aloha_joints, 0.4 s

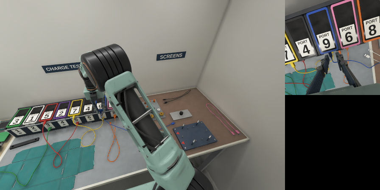R joints -31 43 -8 79 7 59 22, 556 258 136, 0 1 -100, -1 -100 -1, 28. Torso joints 373. Base. Camera 2 115 698, 73 -19 -65, -25 -97 0
[-0.540, 0.749, -0.139, 1.375, 0.118, 1.025, 0.391, 0.21, 0.373, 0.000, 0.000, 0.000]

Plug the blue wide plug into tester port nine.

[-0.475, 0.587, -0.216, 1.629, 0.144, 0.943, 0.485, 0.21, 0.373, 0.000, 0.000, 0.000]
